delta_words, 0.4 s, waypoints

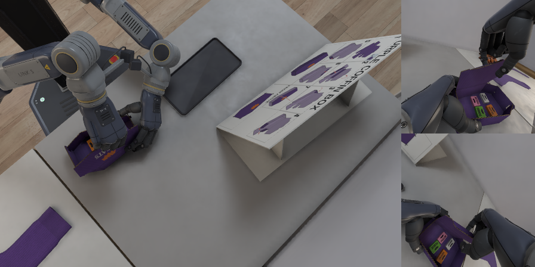R -220 779 200, -34 94 -11, 60 13 -79, 15, tips 15 26 124, 15 69 126, 7 43 74, -10 40 66, -22 39 59. L -207 878 236, -77 50 -38, -45 0 90, 76, tips 16 0 124, 21 -92 126, 5 -89 125, -12 -86 121, -28 -90 109. Base. Camera 916, 0 97 26, 100 0 0

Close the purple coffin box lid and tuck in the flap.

R left 19 down 6 away 23 tipaway 1 cw 8 tipright 2 open 1t500500500i500500500m500500500r500500500l500500500 L right 0 tipaway 0 close 15t498490501i500504500m500503500r500501500l500503501 B500500500
